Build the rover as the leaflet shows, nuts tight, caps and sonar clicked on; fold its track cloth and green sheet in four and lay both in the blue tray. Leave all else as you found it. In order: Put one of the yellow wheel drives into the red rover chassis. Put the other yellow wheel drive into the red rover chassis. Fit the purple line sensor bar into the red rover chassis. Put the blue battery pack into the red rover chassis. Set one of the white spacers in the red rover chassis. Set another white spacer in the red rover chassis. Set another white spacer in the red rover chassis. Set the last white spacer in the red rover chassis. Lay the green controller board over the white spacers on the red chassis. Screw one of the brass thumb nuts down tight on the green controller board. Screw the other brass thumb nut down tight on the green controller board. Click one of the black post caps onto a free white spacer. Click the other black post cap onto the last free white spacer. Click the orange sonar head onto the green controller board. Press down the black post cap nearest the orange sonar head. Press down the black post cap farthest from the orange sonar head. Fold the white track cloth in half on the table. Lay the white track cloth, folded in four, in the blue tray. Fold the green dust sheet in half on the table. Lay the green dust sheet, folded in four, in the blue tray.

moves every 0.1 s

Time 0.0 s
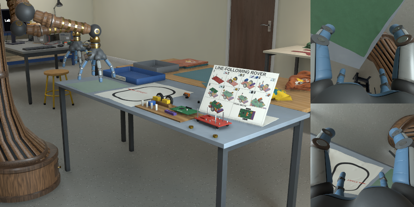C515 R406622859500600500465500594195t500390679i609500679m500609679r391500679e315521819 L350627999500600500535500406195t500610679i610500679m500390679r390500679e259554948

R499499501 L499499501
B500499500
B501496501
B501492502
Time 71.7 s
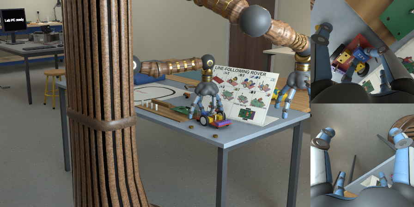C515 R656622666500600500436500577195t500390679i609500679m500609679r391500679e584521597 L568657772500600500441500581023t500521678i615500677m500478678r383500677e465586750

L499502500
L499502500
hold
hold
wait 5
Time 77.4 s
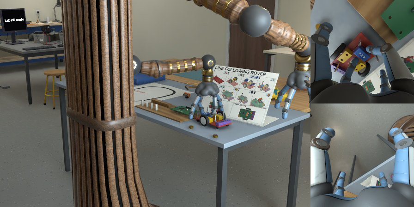C515 R656622666500600500436500577195t500390679i609500679m500609679r391500679e584521597 L569657771500600500441500581041t500531680i615500677m500470680r385500677e466586749

Lt500502499
Lm500499499
hold
hold
L499492500
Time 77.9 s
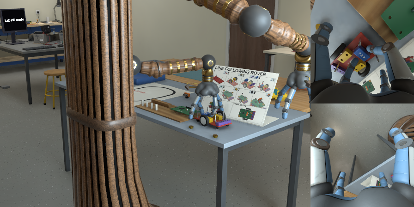C515 R656622666500600500436500577195t500390679i609500679m500609679r391500679e584521597 L568657771500600500441500581045t500532679i615500677m500468679r385500677e466586749

L499483500e505497494
L497475500e505497493
L495470500e504499496
L490468499
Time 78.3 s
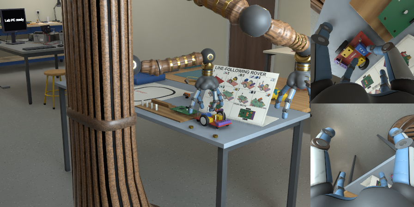C515 R656622666500600500436500577195t500390679i609500679m500609679r391500679e584521597 L568647771500600500441500581045t500532679i615500677m500468679r385500677e466586748

L485470498
L484476498
L486483498
L491492499
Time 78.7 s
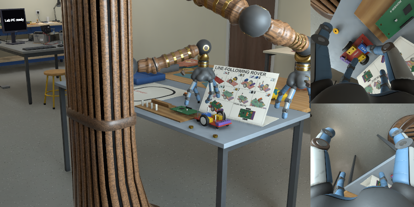C515 R656622666500600500436500577195t500390679i609500679m500609679r391500679e584521597 L562636770501600500441500581045t500532679i615500677m500468679r385500677e461587750

hold
hold
L499499500m500499500
Lt500511503i499500500m500489503r501500500
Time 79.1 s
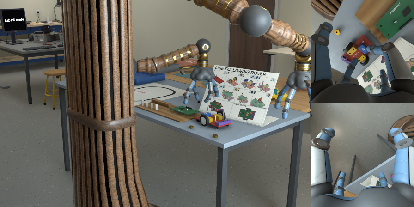C515 R656622666500600500436500577195t500390679i609500679m500609679r391500679e584521597 L561635770500600500441500581045t500532679i615500677m500468679r385500677e461587750

Lt500533507i497500501m500466507r503500501
Lt500556504i496500501m500451505r504500501
Lt500557499i496500502m500440498r504500502
Lt500538495i497500501m500462496r503500501
